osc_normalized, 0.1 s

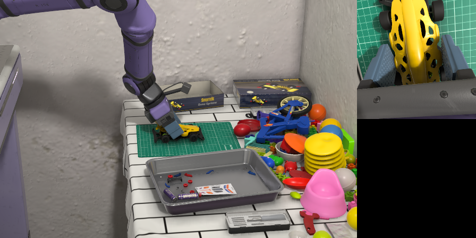R 815 7 37, 55 0 -84, 0 -100 0, 63. Camera 635 -1597 777, 11 91 -40, 99 -12 0

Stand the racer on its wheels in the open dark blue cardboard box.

[0.005, 0.007, 0.087, 0.000, 0.000, 0.000, -0.28]
